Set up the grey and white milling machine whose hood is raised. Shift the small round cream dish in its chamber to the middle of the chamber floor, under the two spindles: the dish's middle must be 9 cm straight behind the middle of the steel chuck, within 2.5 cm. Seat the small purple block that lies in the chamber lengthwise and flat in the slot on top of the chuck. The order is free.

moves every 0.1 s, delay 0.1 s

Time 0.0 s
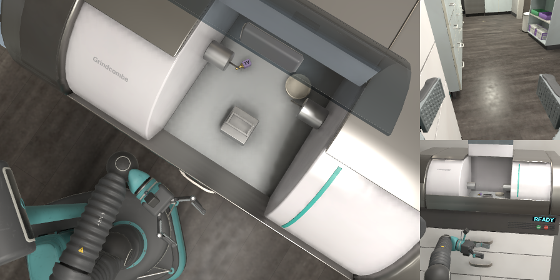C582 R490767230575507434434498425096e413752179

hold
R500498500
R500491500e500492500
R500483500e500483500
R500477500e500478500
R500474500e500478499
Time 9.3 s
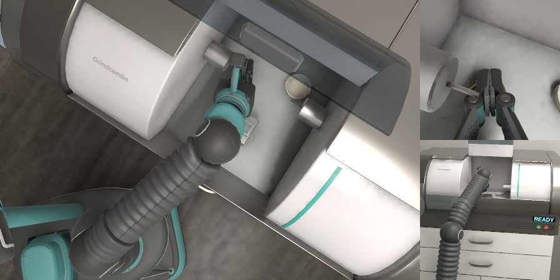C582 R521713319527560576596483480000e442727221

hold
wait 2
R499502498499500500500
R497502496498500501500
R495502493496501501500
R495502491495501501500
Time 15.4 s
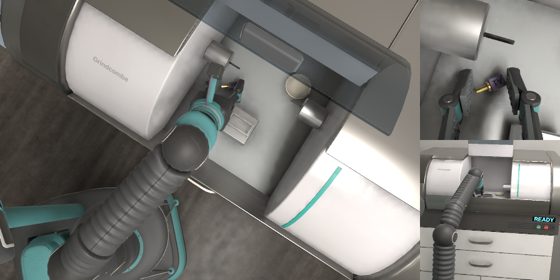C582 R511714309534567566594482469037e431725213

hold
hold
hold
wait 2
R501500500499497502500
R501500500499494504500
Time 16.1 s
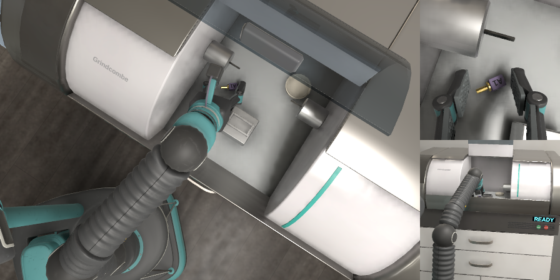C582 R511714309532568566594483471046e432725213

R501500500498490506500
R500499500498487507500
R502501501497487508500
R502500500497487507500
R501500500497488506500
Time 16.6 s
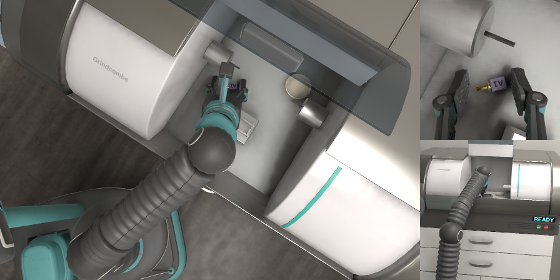C582 R511714309512573567599493489046e441727219

R501500499498490505500
R500500500498494504500
R500500500499496503500
hold
hold
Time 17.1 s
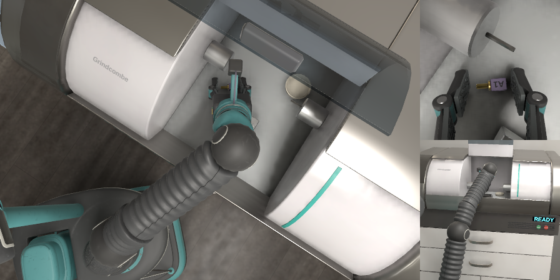C582 R511714309498575566600500503046e451730226

hold
R500500500500500500485
hold
hold
hold
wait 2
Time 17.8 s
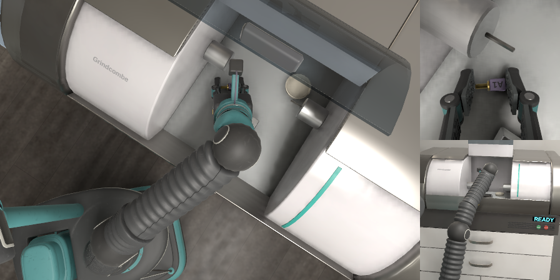C582 R511714309498575566600500503034e452731226

hold
hold
R501491497500503500500
R502483493500506500500
R503480488501511500500
R505482485501514500500
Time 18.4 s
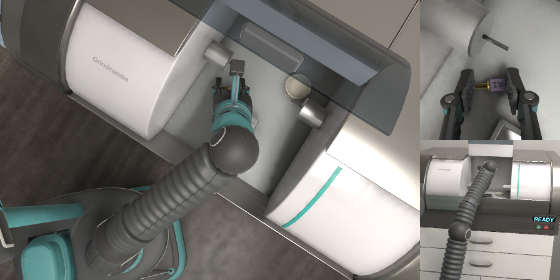C582 R512710307502575566600500497034e453731227

R505481481501517499500
R506482479500519499500
R505484477500520500500
R507490477499519500500
R505495475499518500500
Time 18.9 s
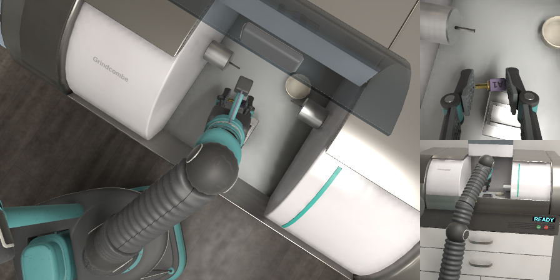C582 R515701295525575561592500462034e448729222

R503500476499517500500
R502501481500514500500
R501502488499510500500
R501502494499505500500
hold
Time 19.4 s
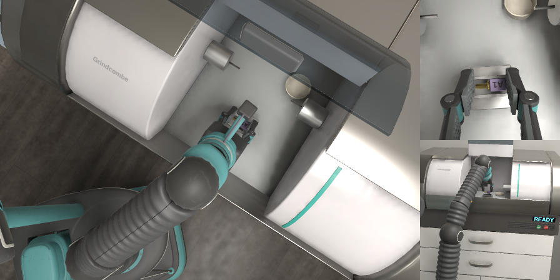C582 R517701287538576554582500443034e440726217

hold
hold
R500504501
R500508501
R499508501500499500500
R499506501
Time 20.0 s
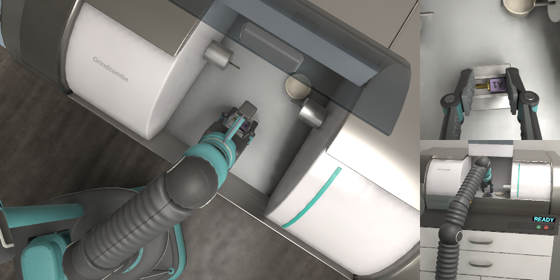C582 R517703287537576554582500443034e438726215

R500504501
R500503500500500500510
hold
hold
hold
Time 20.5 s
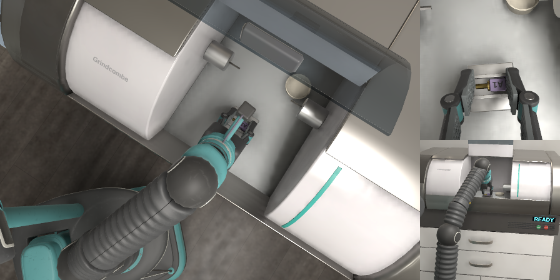C582 R517705287537576554583500444035e437726214

hold
hold
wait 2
R503497503500500499500
R507495506500500498473
R511498510500500496500
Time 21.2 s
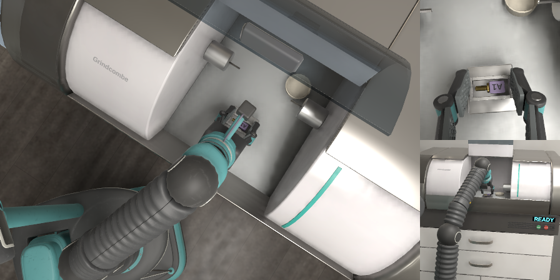C582 R517704288538575554583499443044e437726215

R514502513501500495500
R516505516501500494500
R519506518501500493500
R520507519501500493500
R520507519501500494500
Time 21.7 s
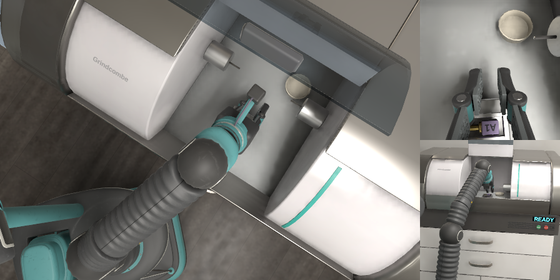C582 R526706296545570555582491443017e441727218

R519506519502500494500
R520506519502500493500
R520507519502500494500
R518507518501500494500
R515506515501500495500
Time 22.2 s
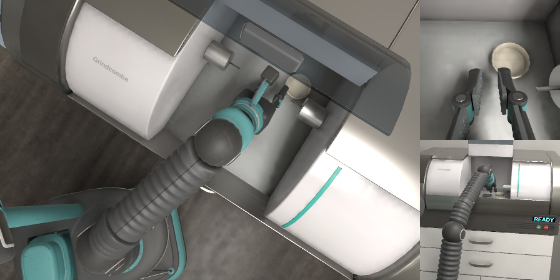C582 R536710307552564557581484443017e445728223

R512504511501500496500
R507502506
hold
hold
hold
hold
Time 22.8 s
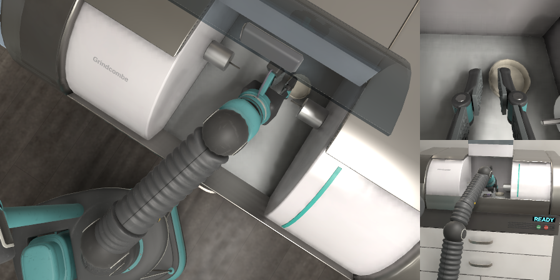C582 R540711311555561557580481443017e447729225

R502503499
R503507499
R502507499
R501505499
R501503499
R501502499
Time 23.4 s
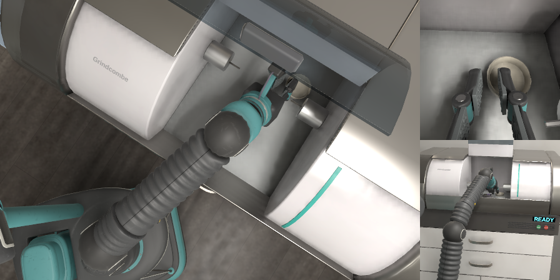C582 R541714310555561557580481443017e446729224

hold
hold
R499500500500500500483
hold
hold
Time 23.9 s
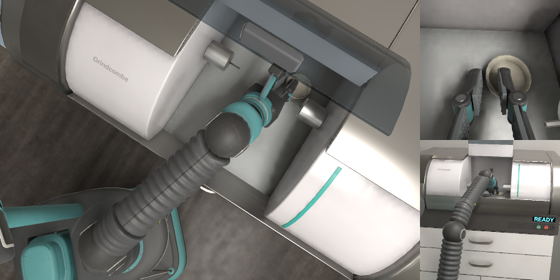C582 R541714310555561557580481443017e446729224

hold
hold
hold
hold
hold
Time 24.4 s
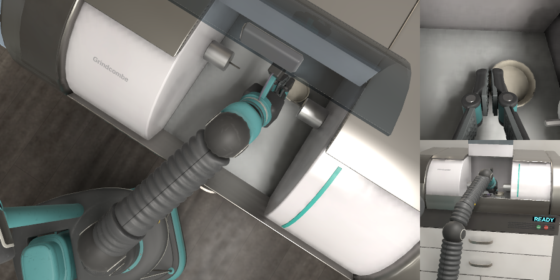C582 R541714310555561557580481443001e446729224

hold
hold
R496496500
R489492499
R477491499498499501500
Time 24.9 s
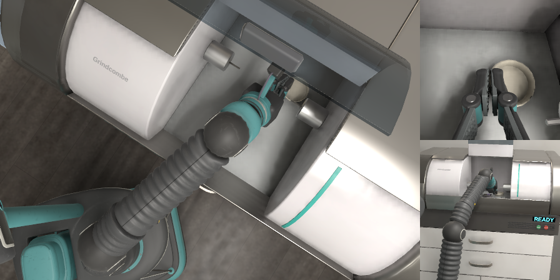C582 R539713310555561557580481443001e445728223

R469494498497499502500
R465499498
R466501498498500501500
R476505499
R487508499
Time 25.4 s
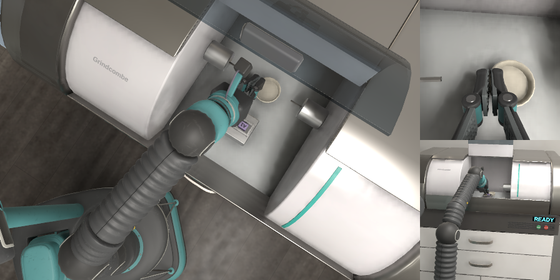C582 R523712309554564555581480444001e435726218

R495506499
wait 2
R500500500
hold
R500500500500500500511
hold
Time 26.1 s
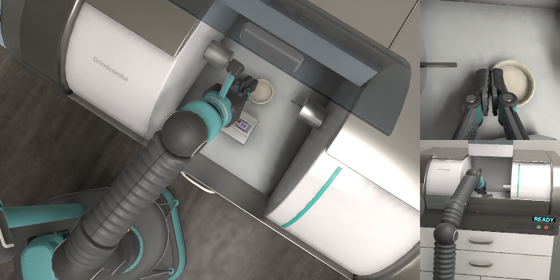C582 R522714309553564555581481445001e434726216

hold
hold
hold
hold
R499495498
R498488494501499501500
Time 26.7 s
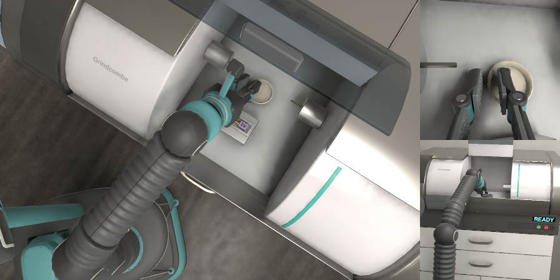C582 R522714309553564555581481445017e434726216

R494481486503498502500
R490478476504497503500
R486475467505496503500
R485474463506496503500
R484473461506495503540
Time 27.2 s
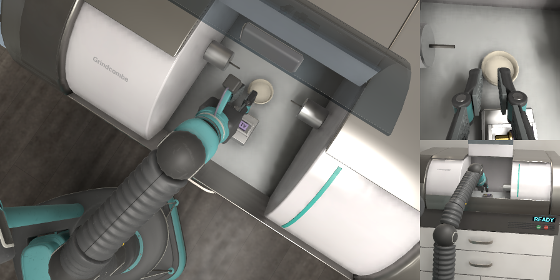C582 R518705300548563561584486447017e432725213

R484473461506495504540
R484474462505496504540
R484475463505496503540
R487479469504496502540
R491485476503497502540
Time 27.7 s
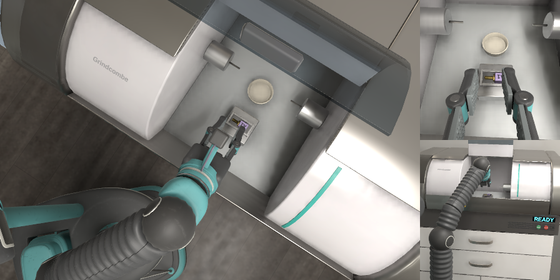C582 R510691279539559571588497453034e426725206

R495492487501499502540
R498497495500500501534
R500500499500500500500
hold
hold
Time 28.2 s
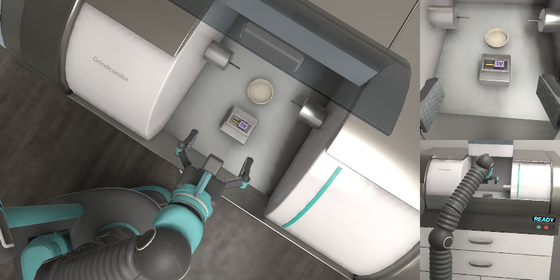C582 R507686272536557573590500456096e425724206

hold
hold
hold
hold
hold
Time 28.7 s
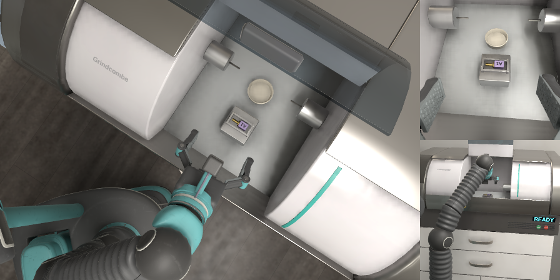C582 R507686272537557573590500455096e425724206

hold
hold
hold
